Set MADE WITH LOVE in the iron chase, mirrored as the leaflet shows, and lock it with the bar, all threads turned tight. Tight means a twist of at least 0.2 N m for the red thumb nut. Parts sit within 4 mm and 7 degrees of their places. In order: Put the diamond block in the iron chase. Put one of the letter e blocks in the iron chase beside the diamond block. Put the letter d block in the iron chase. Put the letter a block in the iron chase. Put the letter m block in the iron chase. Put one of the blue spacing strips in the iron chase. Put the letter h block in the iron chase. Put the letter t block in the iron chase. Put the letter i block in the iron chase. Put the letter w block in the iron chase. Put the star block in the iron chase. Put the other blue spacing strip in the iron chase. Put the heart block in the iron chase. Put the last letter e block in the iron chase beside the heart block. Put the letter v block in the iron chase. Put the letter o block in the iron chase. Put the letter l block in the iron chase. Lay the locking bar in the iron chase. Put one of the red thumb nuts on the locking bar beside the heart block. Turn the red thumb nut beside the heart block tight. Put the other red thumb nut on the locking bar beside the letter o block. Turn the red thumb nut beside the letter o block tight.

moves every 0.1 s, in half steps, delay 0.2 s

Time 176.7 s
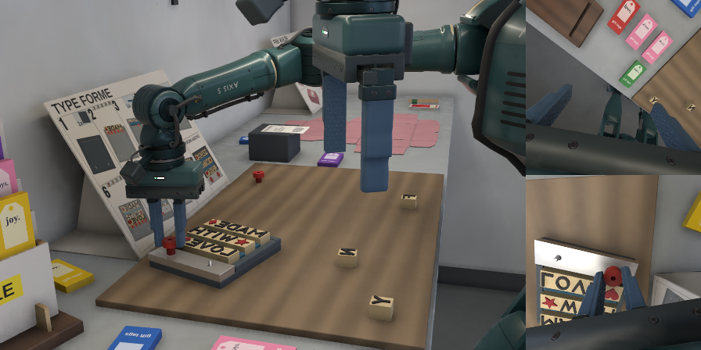C517 R461592464499600499403499523023e522527507 L522537375500600500485500599110e575481323

R498500499500616500500
R498500499500616500500
R498500499500616500500
R498500499500616500500
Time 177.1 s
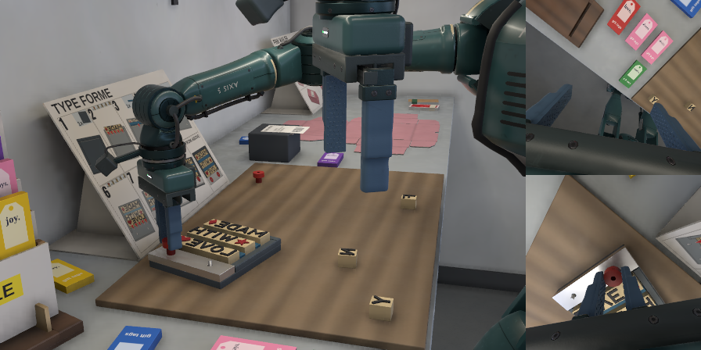C517 R461592464499600499454500589023e523527507 L522537375500600500485500599110e575481323

R498500499500616500500
R498500499500616500500
R498500499500614500500
R497500501500600500500
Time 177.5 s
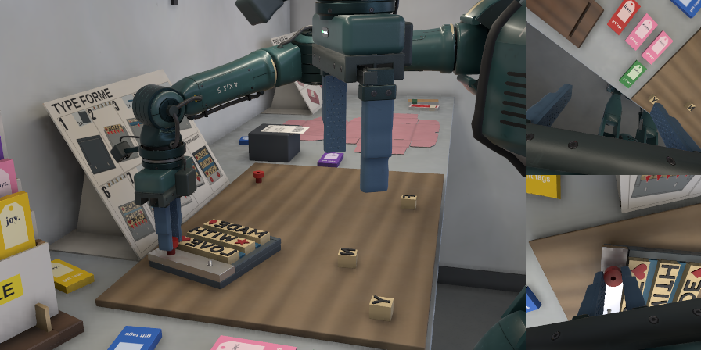C517 R461592463499600499537501593023e522526507 L522537375500600500485500599110e575481323

R497502501500580500500e499490497
R497502501500548500500
R500502500500520500500
hold
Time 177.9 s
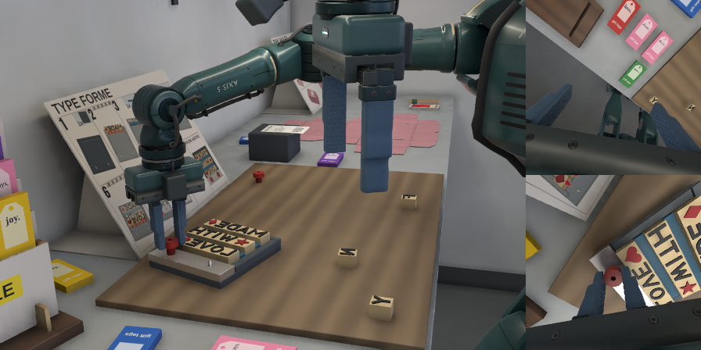C517 R461592463499600499586501551023e522525506 L522537375500600500485500599110e575482323

hold
R500500500500502500511
hold
hold
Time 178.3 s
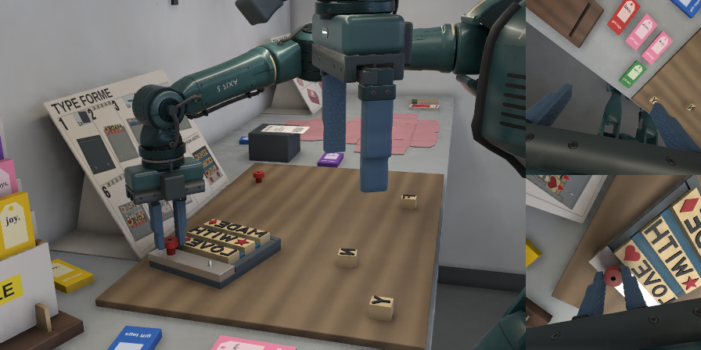C517 R461592463499600499588501548025e522525506 L522537375500600500485500599110e575482323

R499500502500502500500
R499498502
R500484500
R501468503500498500500
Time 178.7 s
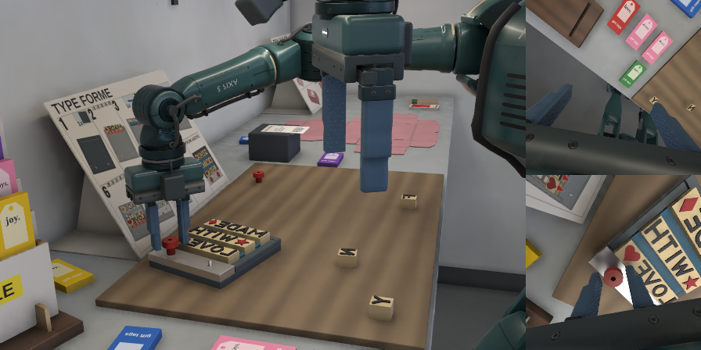C517 R461592464499600499588501547034e522525506 L522537375500600500485500599110e575482323

R506472522500492500500
R513486547500482500504
R521496580500472500500
R529498603500464500500
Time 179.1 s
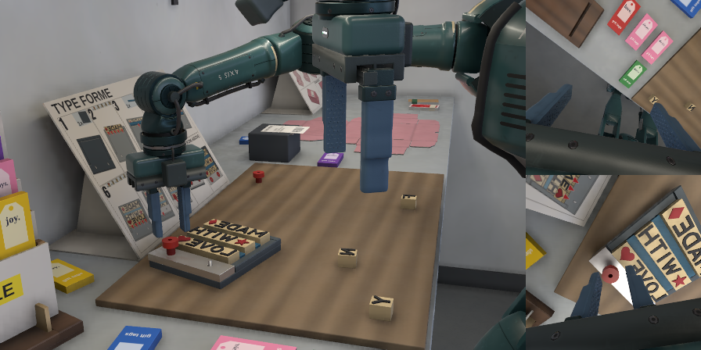C517 R462587467499600499586501551034e523522509 L522537375500600500485500599110e575482323

R534500611500460500500
R536500612500458500500
R534500611500460500500
R534498611501460498500
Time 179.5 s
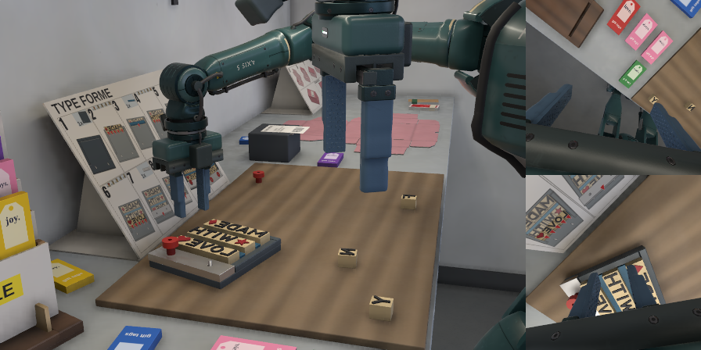C517 R468587488498600499569502572038e529520529 L522537375500600500485500599110e575482323

R534500611501460498500
R534500611501460498500
R534500611500458500500
R534498611500458500500
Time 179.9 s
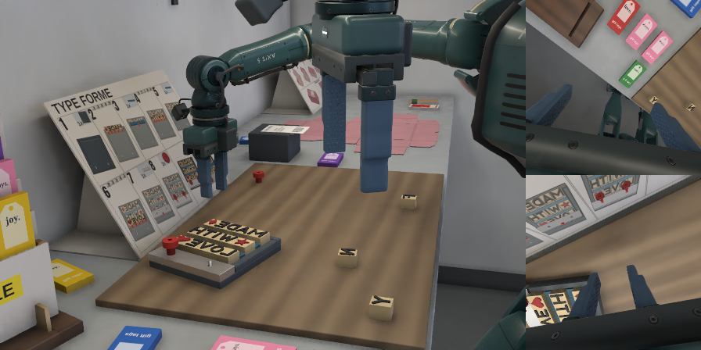C517 R475587513499600499545502590038e540520547 L522537375500600500485500599110e575482323

R534500611500460500500
R534500611501460498500
R534500611501460498500e555498535
R534500611500460500500
